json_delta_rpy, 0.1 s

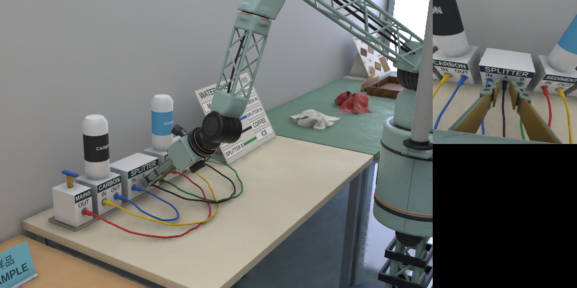R 680 623 71, 77 -1 -64, -1 -100 0, 29. Camera -370 1886 748, 51 -80 -32, -84 -55 2

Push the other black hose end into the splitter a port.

{"arm": {"position": {"x": -1.4, "y": 0.4, "z": 5.5}}}
